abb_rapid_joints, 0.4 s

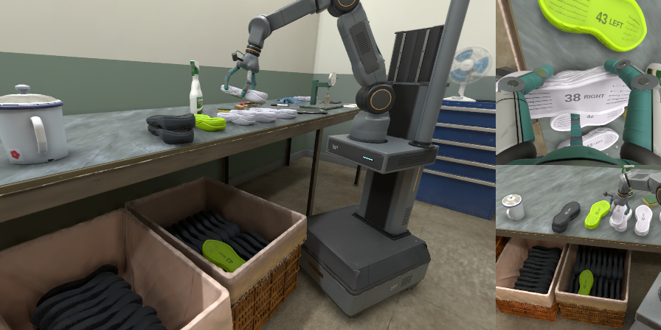R joints 28 22 93 -12 54 52, 558 -254 924, 29 -12 -95, -11 -99 9, 97, tips 0 -51 147, 51 21 147, -58 26 147. Torso joints 349. Camera 991 733 979, -41 -85 -33, -90 43 3
MoveAbsJ [27.7,22.2,93.2,-12.1,54.4,52.4], vmax, fine, tool0;
g_MoveTo 97.5;
Set_thumb [0.0,-50.9,147.4];
Set_index [51.1,21.2,146.8];
Set_middle [-58.5,25.8,147.2];
Set_torso [349.4];

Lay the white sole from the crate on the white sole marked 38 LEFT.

MoveAbsJ [31.4,35.9,69.7,-26.5,86.6,42.7], vmax, fine, tool0;
g_MoveTo 82.5;
Set_thumb [0.0,-48.9,147.7];
Set_index [29.4,16.8,144.9];
Set_middle [-33.9,19.1,147.1];
